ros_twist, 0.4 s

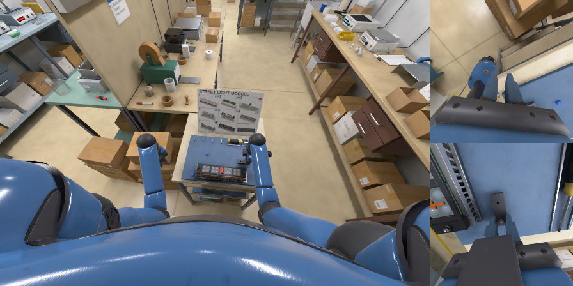R 494 -158 49, 0 1 -100, 100 0 0, 21. L 409 334 97, 0 0 -100, 78 -63 0, 19. Base. Camera 99 7 845, 53 5 -84, 9 -100 0

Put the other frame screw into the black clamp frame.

right_twist: {linear: {x: 0.000, y: 0.000, z: -0.001}, angular: {x: -0.01, y: 0.01, z: 0.00}}
right_gripper: {position: 0.000}
left_twist: {linear: {x: 0.000, y: 0.000, z: 0.000}, angular: {x: 0.00, y: 0.00, z: 0.00}}
left_gripper: {position: 0.019}
cmd_vel: {linear: {x: 0.000, y: 0.000}, angular: {z: 0.000}}
